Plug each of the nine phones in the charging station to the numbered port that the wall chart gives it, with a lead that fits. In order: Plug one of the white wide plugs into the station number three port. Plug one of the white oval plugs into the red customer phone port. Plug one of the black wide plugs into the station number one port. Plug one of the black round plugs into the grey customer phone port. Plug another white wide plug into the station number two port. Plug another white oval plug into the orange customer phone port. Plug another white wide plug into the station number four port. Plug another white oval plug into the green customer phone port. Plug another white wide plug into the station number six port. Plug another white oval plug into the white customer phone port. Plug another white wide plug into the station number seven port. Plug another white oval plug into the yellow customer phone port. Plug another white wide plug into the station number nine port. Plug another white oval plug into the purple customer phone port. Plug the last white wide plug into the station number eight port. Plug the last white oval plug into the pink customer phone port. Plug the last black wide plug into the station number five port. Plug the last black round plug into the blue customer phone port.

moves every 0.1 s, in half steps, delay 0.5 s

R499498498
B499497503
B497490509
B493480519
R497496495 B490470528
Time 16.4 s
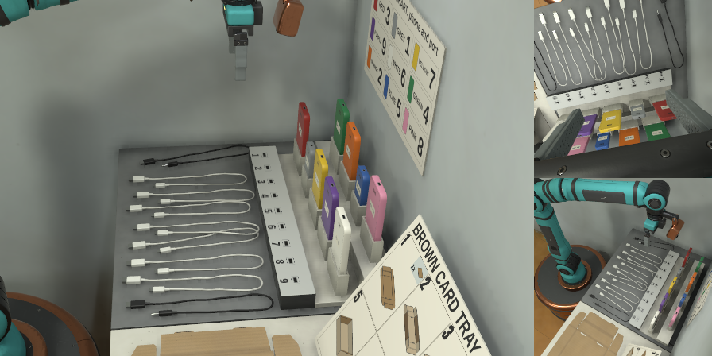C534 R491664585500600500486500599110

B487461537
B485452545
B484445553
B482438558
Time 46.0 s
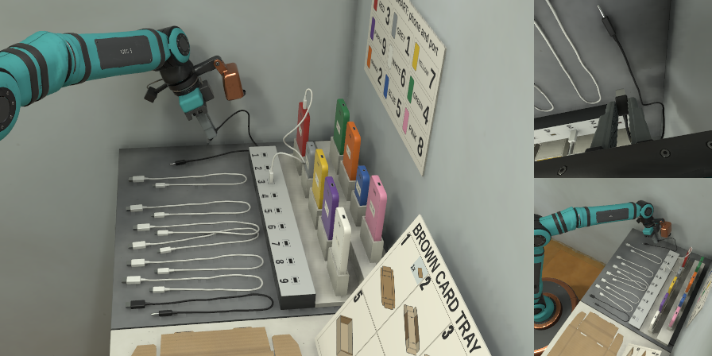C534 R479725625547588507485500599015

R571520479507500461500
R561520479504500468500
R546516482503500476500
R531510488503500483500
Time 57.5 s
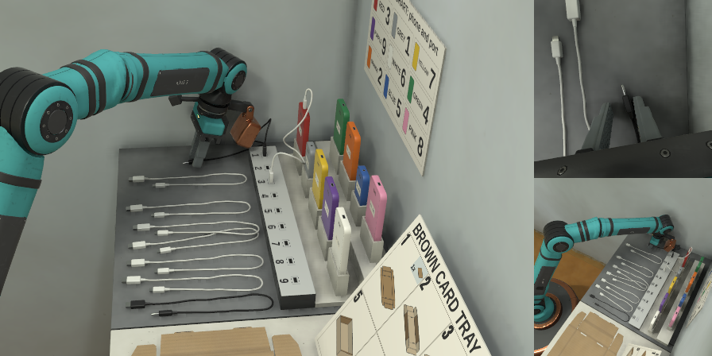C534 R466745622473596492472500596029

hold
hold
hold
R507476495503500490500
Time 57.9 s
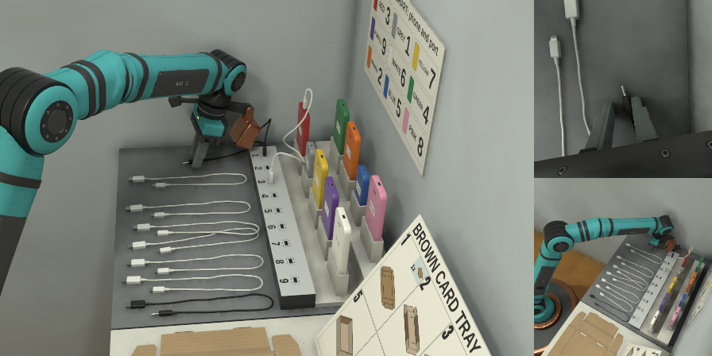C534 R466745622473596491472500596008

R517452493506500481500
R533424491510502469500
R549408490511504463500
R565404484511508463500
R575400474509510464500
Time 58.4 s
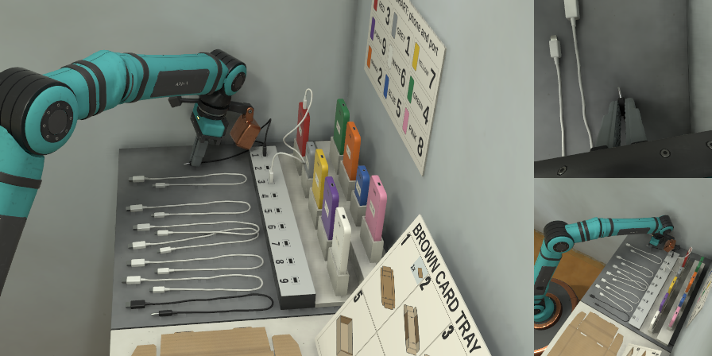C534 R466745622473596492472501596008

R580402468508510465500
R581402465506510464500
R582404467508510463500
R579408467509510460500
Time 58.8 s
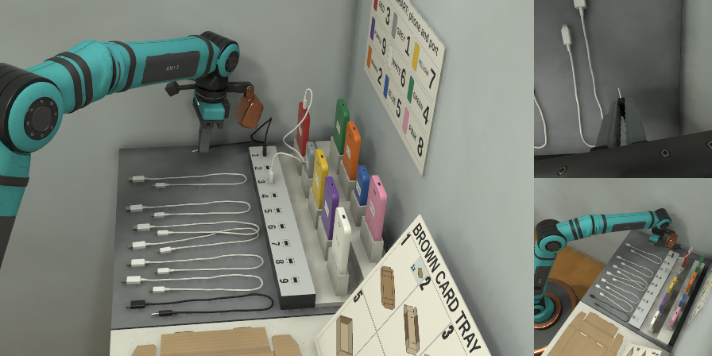C534 R474730621493600498474500597008

R576422469509510460500
R569436473507508458500
R560458478506504457500
R551472482508502455500
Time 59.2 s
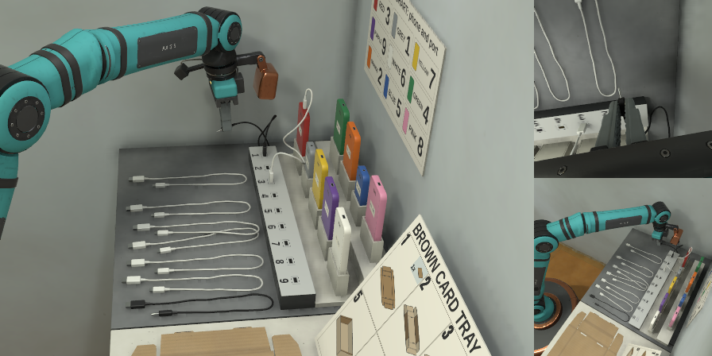C534 R488713615515599502480501598008

R543484485508502455500
R540492487508500455500
R538496488506500457500
R536496489505500455500
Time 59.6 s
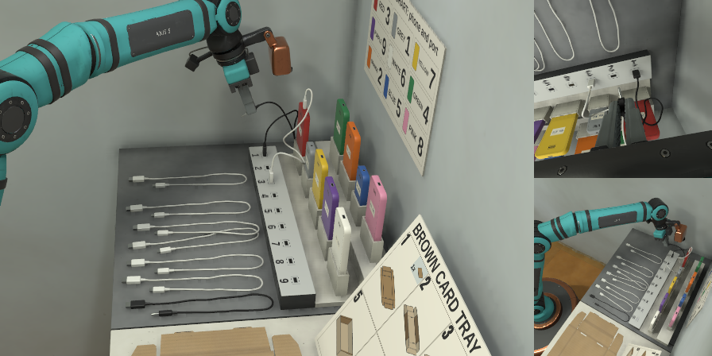C534 R501701611539592505485500599008

R536494489506500457500
R534492489506500457500
R532492487508500455500
R536494485508500455500
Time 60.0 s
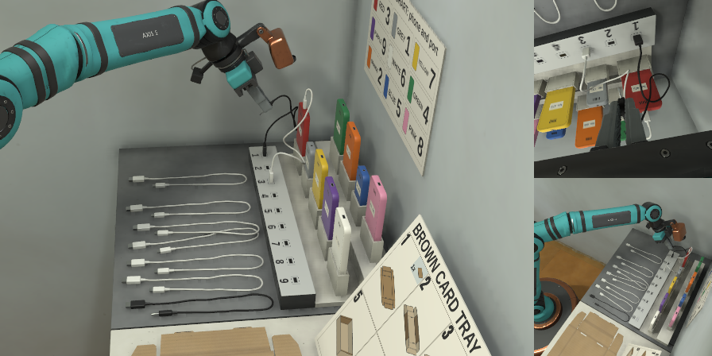C534 R509699608562578509486500599008

R546502475506500457500
R558508461506500459500
R562514452504500468500
R559516449504500475500
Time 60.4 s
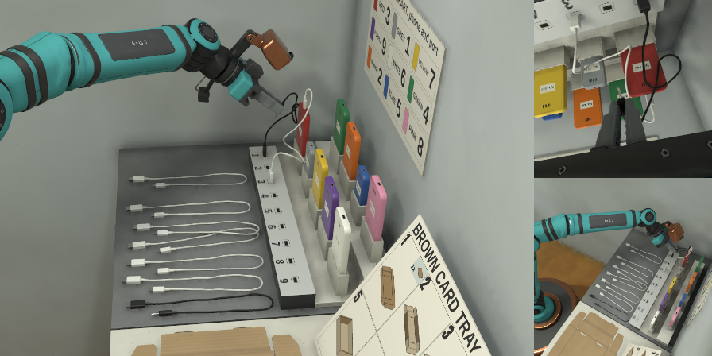C534 R515698607580558511486500599008

R546512458503500483500
R531510468502500489500
R515504482
R504500492500500497500
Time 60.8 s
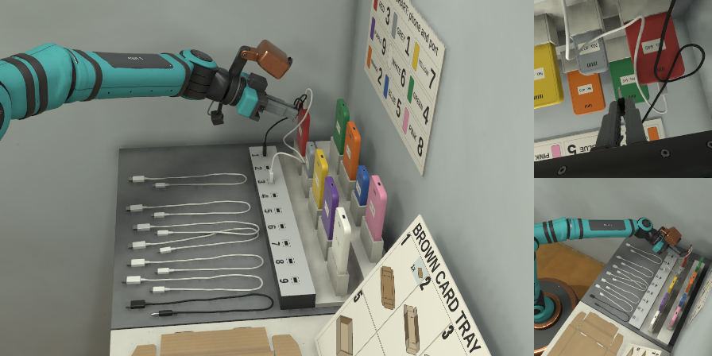C534 R525700601592536513486500599008

hold
hold
hold
R500500497
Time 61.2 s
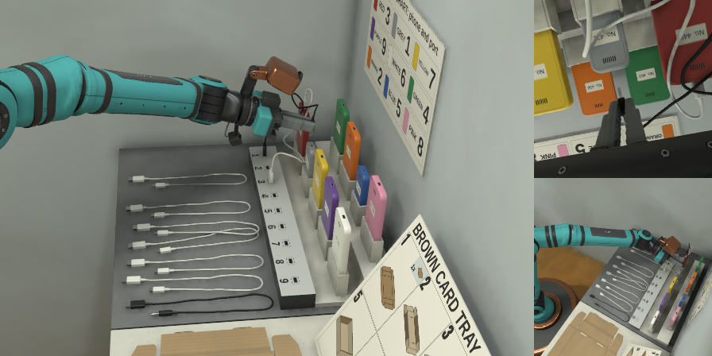C534 R531702595595529514486500599008

R500504497
R500508497
R499510498
R499510498
R499510498
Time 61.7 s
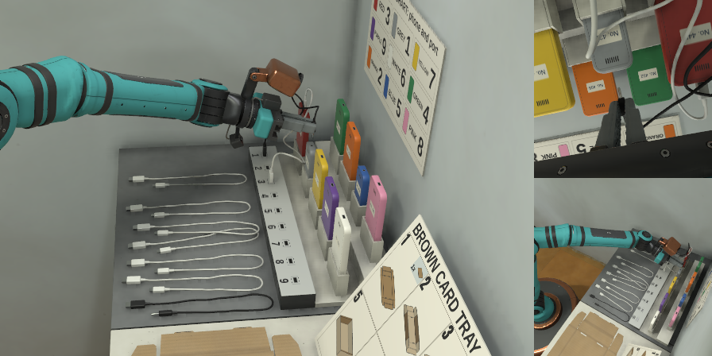C534 R532702595595528514486500599008

R499510498
R500510497
R500510497
R500510497
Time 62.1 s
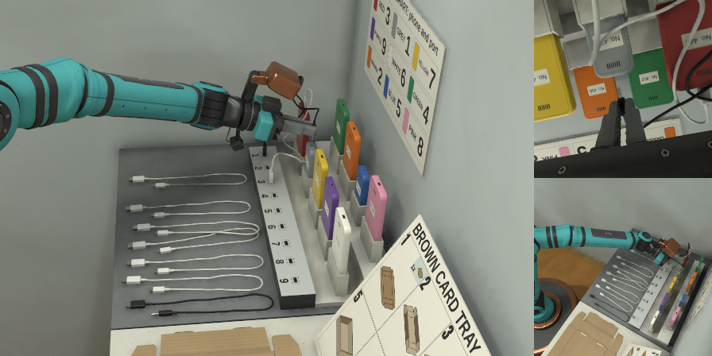C534 R532705595595528514486500599008

R499510498
R499510498
R499512498
R500512497
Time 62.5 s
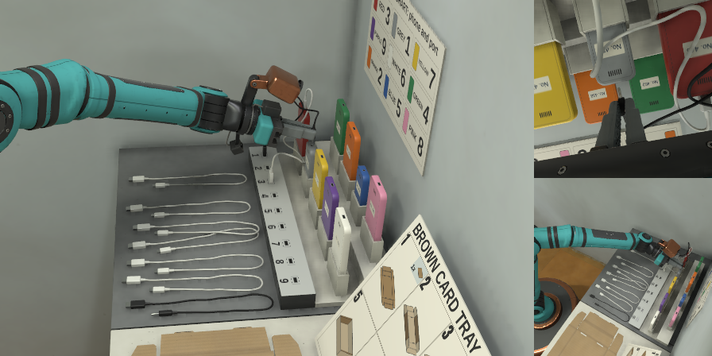C534 R532707595595528514486500599008

R500512497
R499512498
R500516497
R500518497
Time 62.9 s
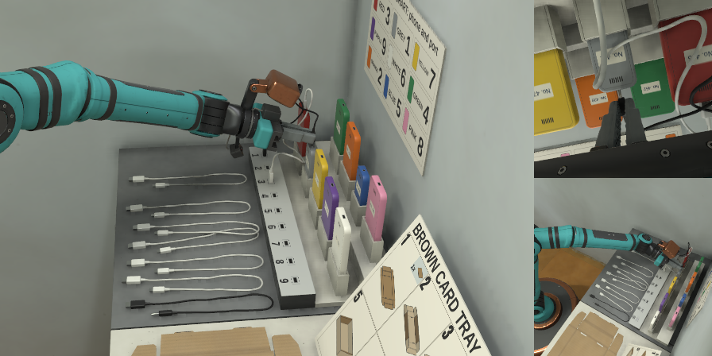C534 R532709595595528514486500599008

R500516497
hold
R500498497500500500500
R502498499500500503500
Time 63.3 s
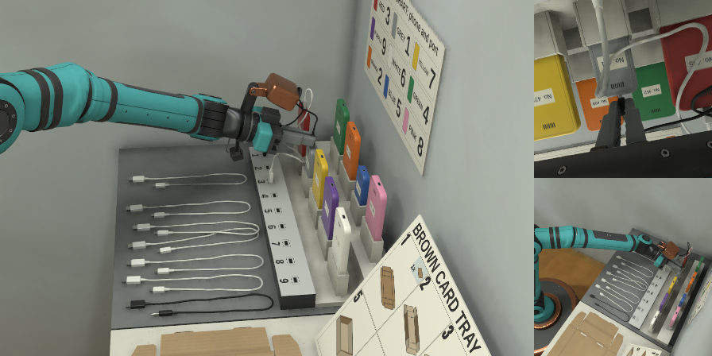C534 R531711595595527514486500599008

hold
hold
hold
hold
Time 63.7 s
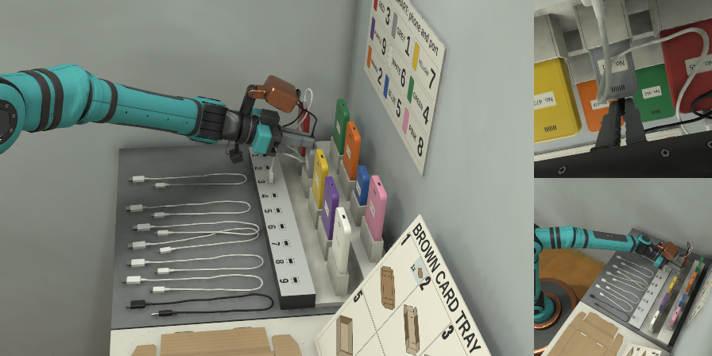C534 R531711595595526514486500599008

R500498497500500500515
R500498497498502501513
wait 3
R499498498
R496496498500500500513
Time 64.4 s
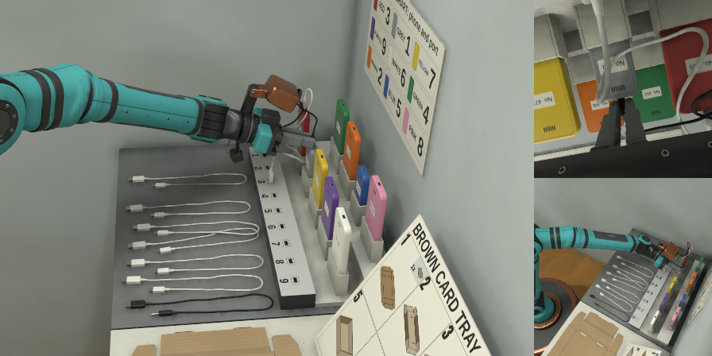C534 R532711595595528514486500599008

R478480496501500502500
R458464493501500504500
R445460495499500516500
R443472499496500529500
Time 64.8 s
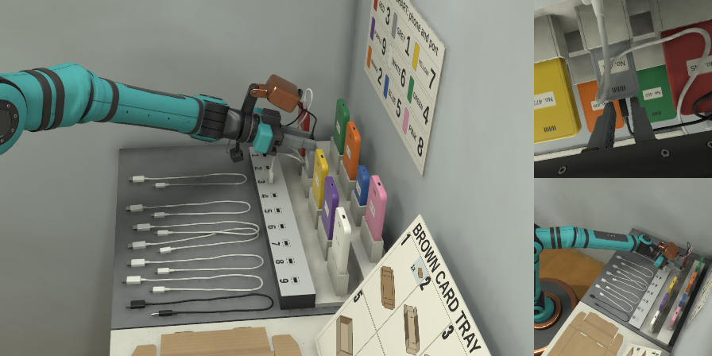C534 R532711595595528513486500599021

R449488504494500541500
R450490506493500546500
R449492507493500546500
R446490506495498545500
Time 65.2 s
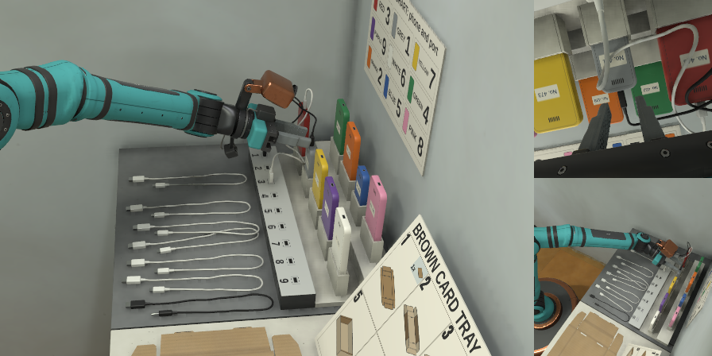C534 R526707594594531513486500599034

R446492506495498545500
R446490503495500545500
R447490505493500546500
R445490505492500545500
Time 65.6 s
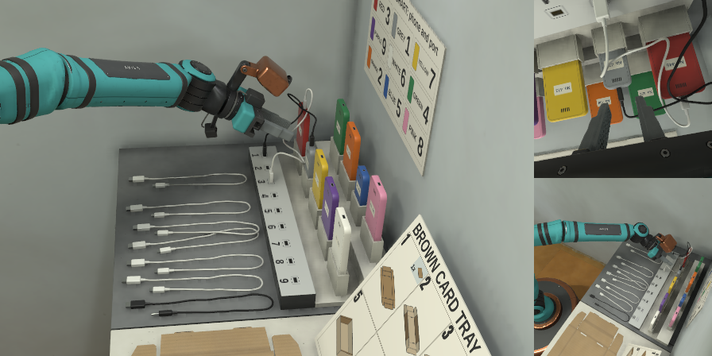C534 R517705596583555511487500599034

R445490505492500545500
R442494504495500545500
R439500504495500545500
R433510505493500546500
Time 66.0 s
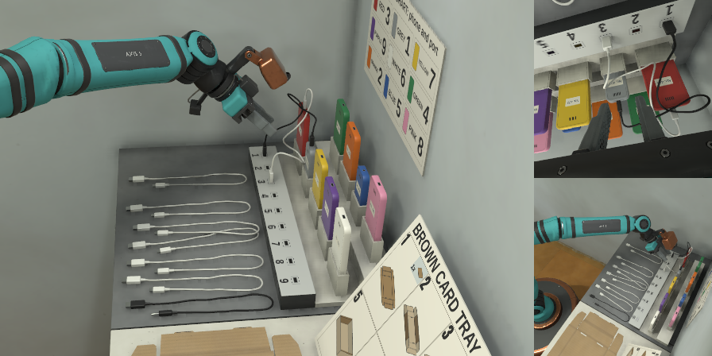C534 R507704597565575509486500599034

R427522507492500545500
R420536507493500546500
R414546506493502546500
R409556505493502546500
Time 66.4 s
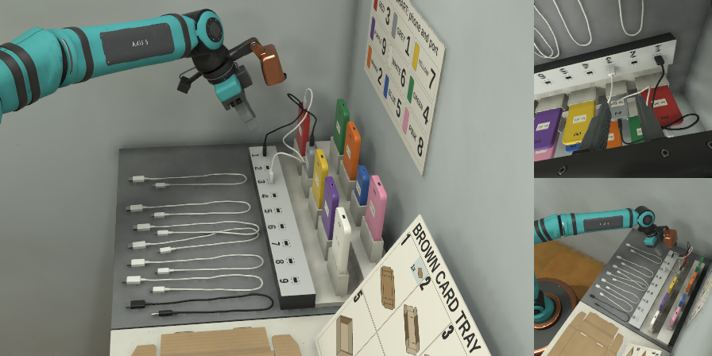C534 R497703598542591506486500599034

R405562508492500545500
R404564506492500545500
R404562506492500545500
R404562506493502546500
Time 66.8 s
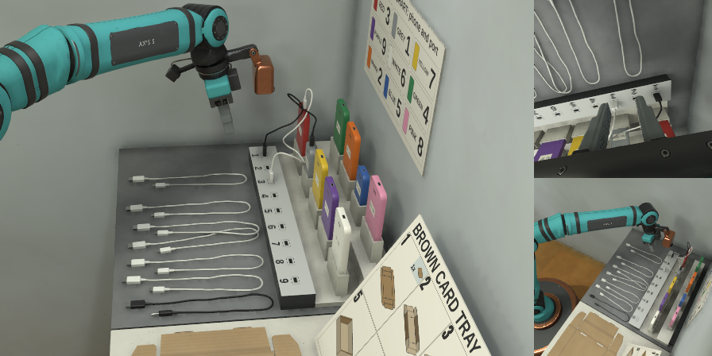C534 R483709600516599503485499599034

R405562508493502546500
R407560507492502545500
R417554504493500539500
R430544505494500533500
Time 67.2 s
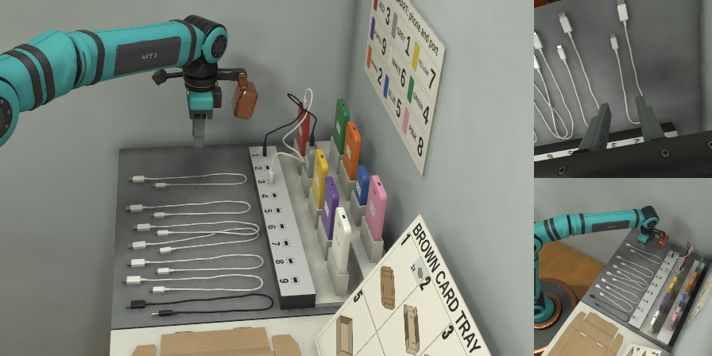C534 R466720602488599499485500599034

R448532502496500525500
R466522500495502518500
R482512498
R493506497499502506500
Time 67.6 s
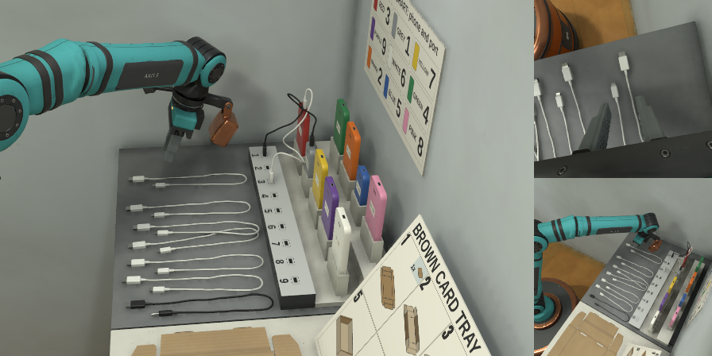C534 R449731604462593495486500599034

R498500497
hold
hold
R489512495500500500495
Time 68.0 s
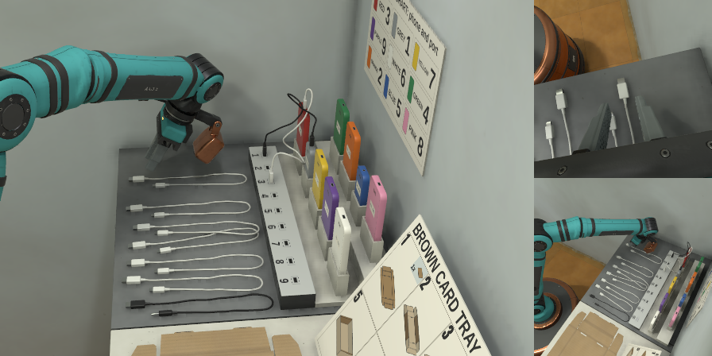C534 R442736605451587493486500599034

R478526493
R471534493
R477530494
R485526496
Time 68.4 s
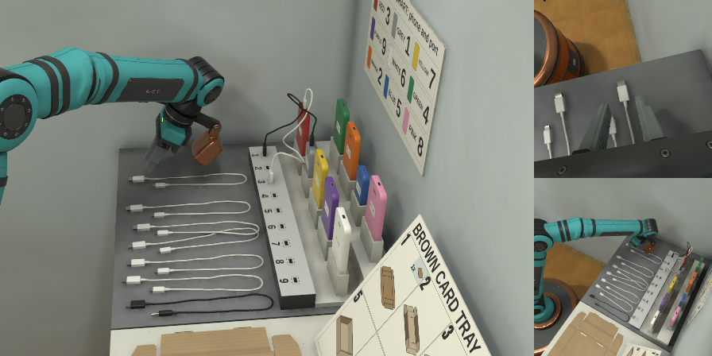C534 R441736605450586493486500599034

R490520497
R495512496
hold
hold
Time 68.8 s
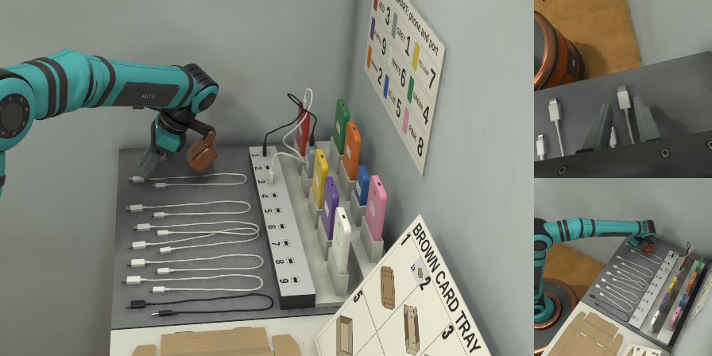C534 R437742604450586493486500599029

R499496498500500500471
hold
hold
hold
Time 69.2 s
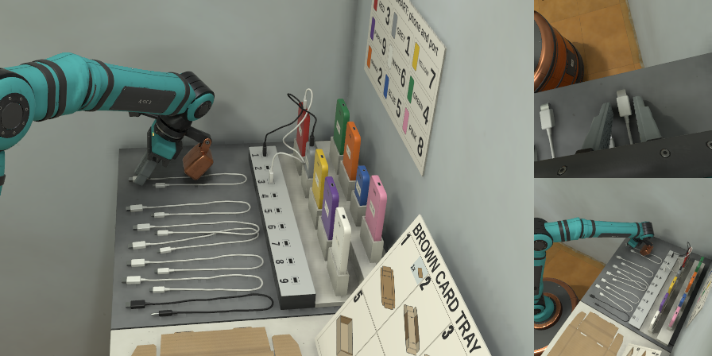C534 R436745604450586493486500599029

hold
hold
R507478500502500489500
R516458501504500478500
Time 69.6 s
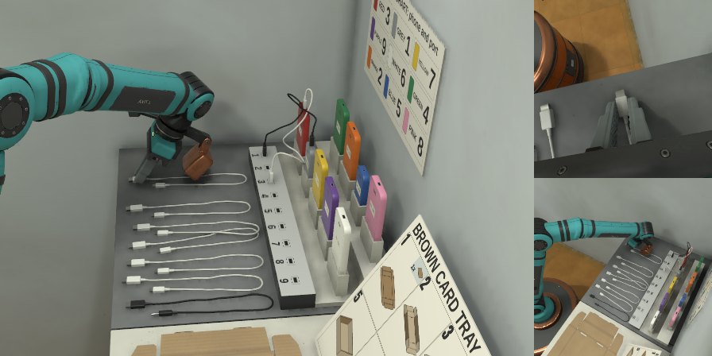C534 R436745604450586493486500599015

R529442504506500467500
R541446506505500462500
R557460511506500459500
R565472516506498457500
R568480516508498455500
R569482518507500454500
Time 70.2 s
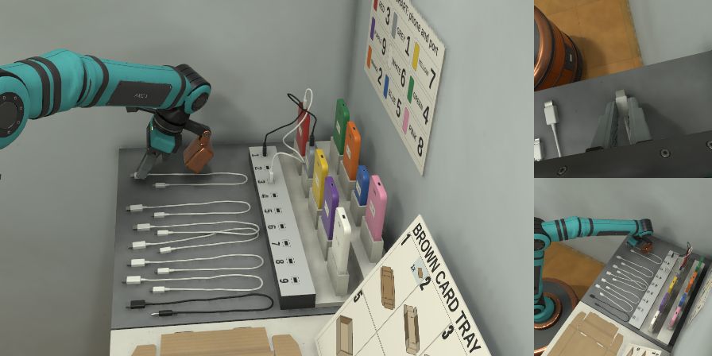C534 R438739604460591494486500599015

R570480517508500455500
R571480518508500455500
R570480517508500455500
R570480517507500454500
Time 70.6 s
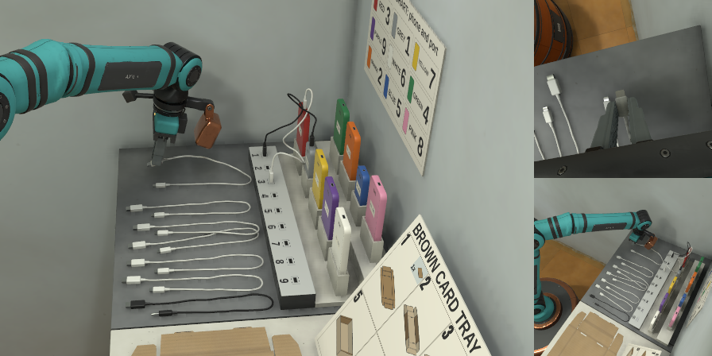C534 R449734607484599498486500599015

R570478517507500454500
R570476517507500454500
R569476518508500455500
R568476516508500455500
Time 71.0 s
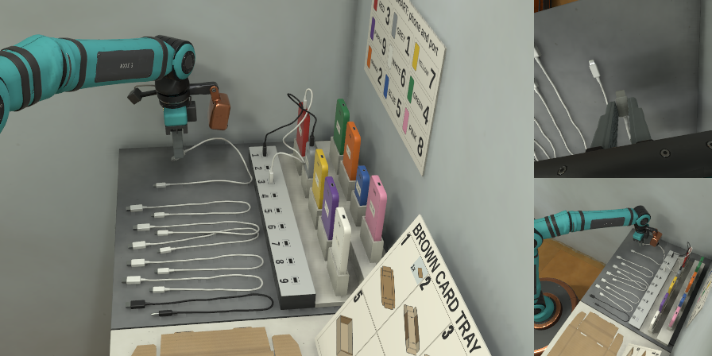C534 R462730610511599502486500599015

R569476515508500455500
R571476514508500455500
R573482507505500455500
R575492496505500455500
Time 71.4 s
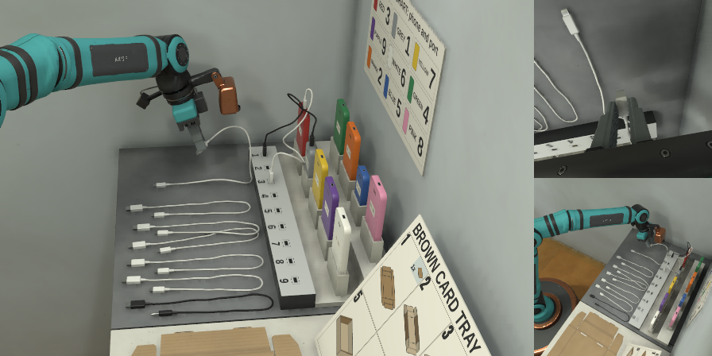C534 R474727614538592505486500599015

R580506478505500455500
R581516463506500457500
R575522457507500461500
R565520460507500468500
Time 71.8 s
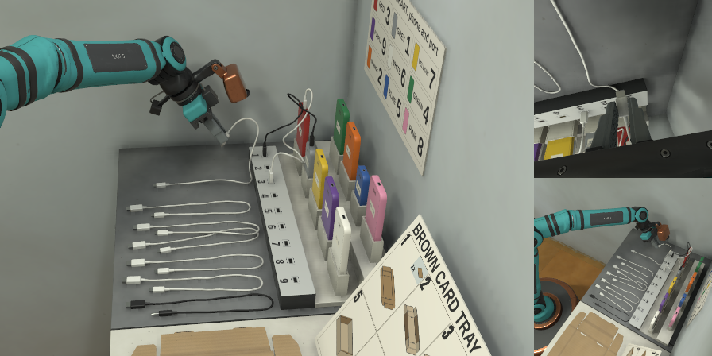C534 R487723617561579509486500599015

R547516470506500477500
R533510477503500483500
R515504487
R507500493
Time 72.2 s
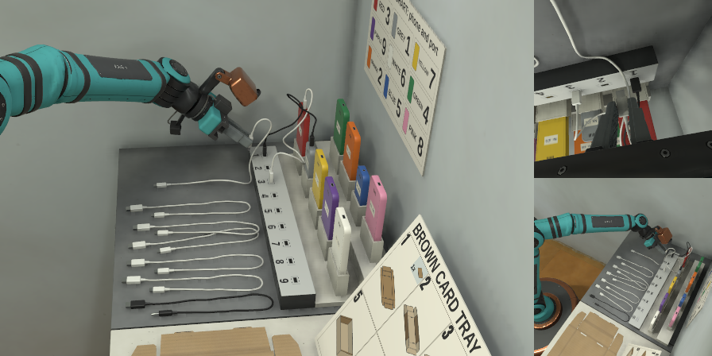C534 R501725612579560511486500599015

hold
hold
hold
hold
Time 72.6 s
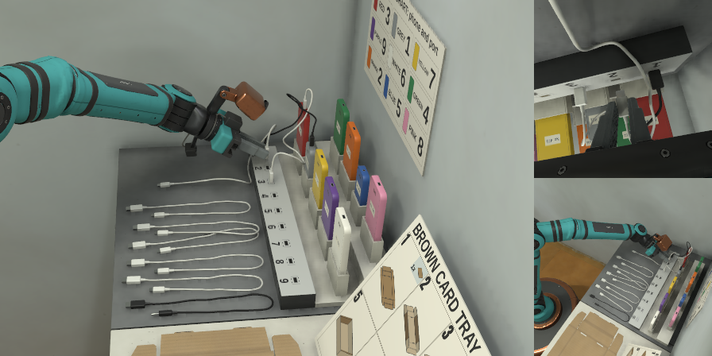C534 R508728608586550513486500599015

R499502496
R499506496
R499510496
R500510497
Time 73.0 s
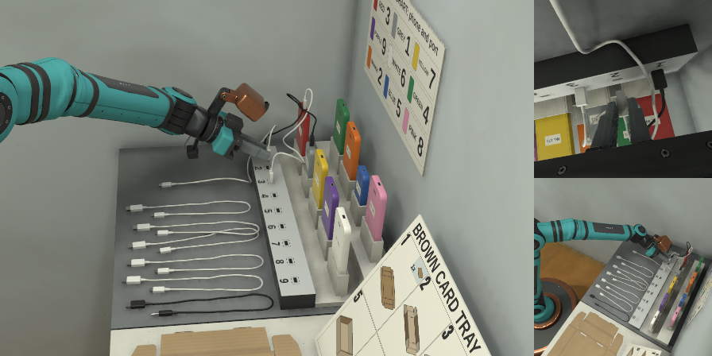C534 R508728608586550512486500599015

R499510498
R499508498
R499508498
R500510497
